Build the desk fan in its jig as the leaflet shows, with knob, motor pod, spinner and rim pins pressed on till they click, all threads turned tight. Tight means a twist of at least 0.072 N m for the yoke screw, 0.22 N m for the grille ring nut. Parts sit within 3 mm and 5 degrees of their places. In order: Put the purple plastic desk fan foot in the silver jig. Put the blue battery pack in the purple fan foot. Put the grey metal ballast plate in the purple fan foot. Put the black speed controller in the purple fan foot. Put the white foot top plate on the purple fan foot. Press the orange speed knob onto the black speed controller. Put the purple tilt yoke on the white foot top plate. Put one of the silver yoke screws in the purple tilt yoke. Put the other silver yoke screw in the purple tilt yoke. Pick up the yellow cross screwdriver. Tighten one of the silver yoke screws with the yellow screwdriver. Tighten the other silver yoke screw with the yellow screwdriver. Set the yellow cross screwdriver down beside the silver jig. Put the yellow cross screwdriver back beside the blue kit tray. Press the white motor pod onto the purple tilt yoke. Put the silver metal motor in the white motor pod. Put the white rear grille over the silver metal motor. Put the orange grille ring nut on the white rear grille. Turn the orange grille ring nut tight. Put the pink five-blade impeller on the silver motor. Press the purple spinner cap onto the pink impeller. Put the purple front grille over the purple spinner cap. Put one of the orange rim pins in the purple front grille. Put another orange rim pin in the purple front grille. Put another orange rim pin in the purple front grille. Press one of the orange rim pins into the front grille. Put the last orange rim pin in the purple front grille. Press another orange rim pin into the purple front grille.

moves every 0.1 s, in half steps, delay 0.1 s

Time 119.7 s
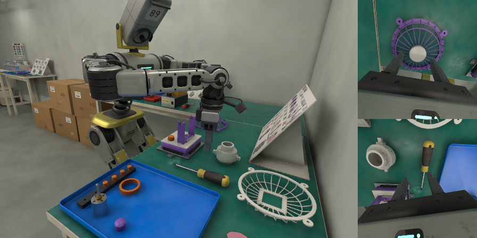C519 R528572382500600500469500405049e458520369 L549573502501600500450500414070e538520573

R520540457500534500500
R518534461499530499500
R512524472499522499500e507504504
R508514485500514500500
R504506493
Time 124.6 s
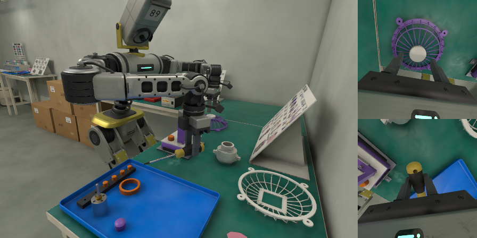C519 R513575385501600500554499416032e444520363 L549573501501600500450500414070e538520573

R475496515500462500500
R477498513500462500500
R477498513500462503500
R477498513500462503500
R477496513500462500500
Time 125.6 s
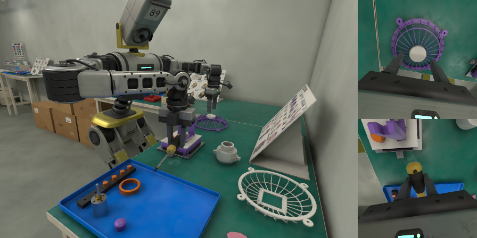C519 R500573393501600500596499472032e435519361 L549573502500600500450500414070e538520573

R477496513500462500500
R477496513500462500500
R477498513500462500500
R477498513500462500500
R477500513500462500500
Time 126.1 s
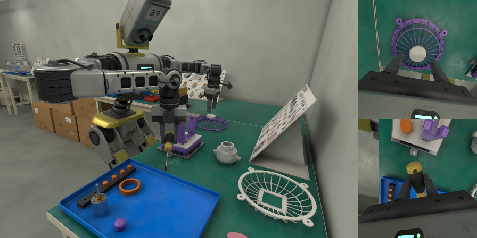C519 R494573396501600500600499507032e431519360 L549573501501600500450500414070e538520573

R477500513500462500500
R478502515500462500500
R478504515500462500500
R475508515500462500500
R475510515500462500500e489496500
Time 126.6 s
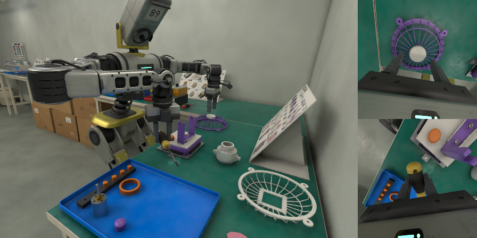C519 R488574400501600501591499542032e427519360 L549573501501600500450500414070e538520573

R475510515499462501500
R477510513500462500500
R477514513500462500500
R477516513500462500500
R477516513500462500500
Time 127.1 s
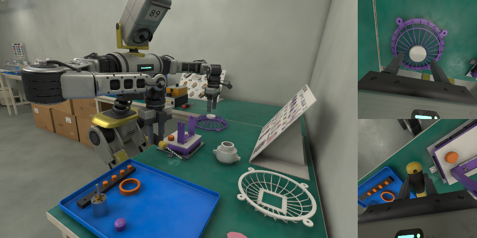C519 R482577404500600501570499571032e425520360 L549573501501600500450500414070e538520573

R478518512500464500500
R481530512500468500500
R484542512500476500500
R491548505499488499500
R496548501499496499500
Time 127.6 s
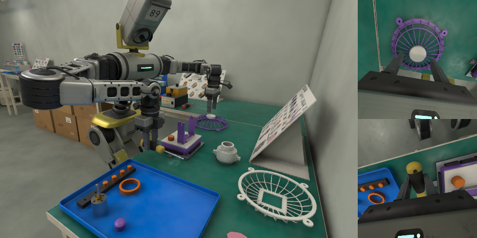C519 R477586407500600500551500586032e423524360 L549573502501600500450500414070e538520573

R500536500
R500522500
hold
R500502500
hold
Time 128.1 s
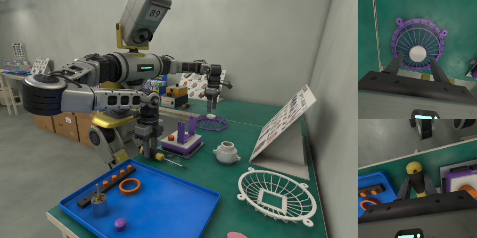C519 R477592407500600500550500586032e423526360 L549573502501600500450500414070e538520573

hold
R500500500
R500502500
R500506500
R500506500
R500504500
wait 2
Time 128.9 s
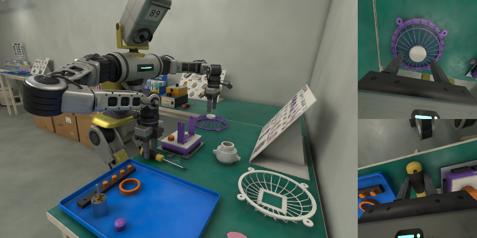C519 R477593407500600500551500586032e423526360 L549573502501600500450500414070e538520573

R500500500500500500511
hold
hold
hold
R500482500
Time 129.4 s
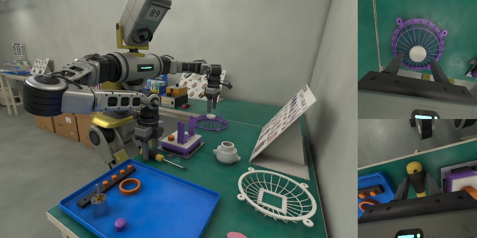C519 R477593407500600500550500586043e423526360 L549573502501600500450500414070e538520573

R500464500
R500454500
R500454500
R500464500
R500478500
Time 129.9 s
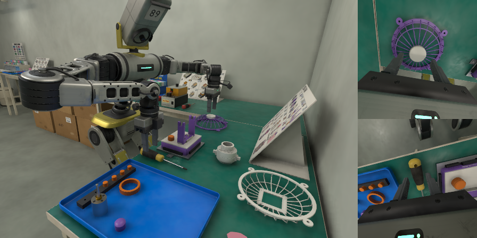C519 R477583407501600500550499586043e422522360 L549573502501600500450500414070e539520573

hold
hold
hold
B496500500
B484500500
B468500500
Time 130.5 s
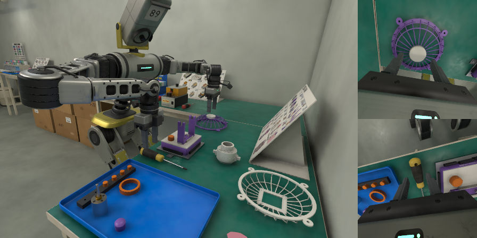C519 R476582407500600500551500586043e420522361 L549573502500600500450500414070e536520574

B455500500
B448500500
B448500500
B454500500
B467500500
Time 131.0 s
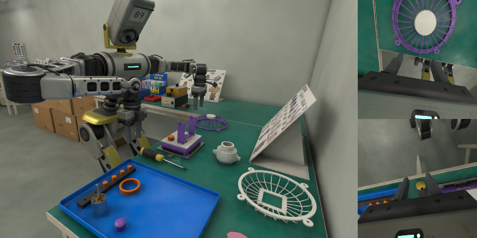C519 R455582420501600500550500586043e398522374 L527573514501600500450500414070e514520587

B483500500
hold
hold
hold
hold
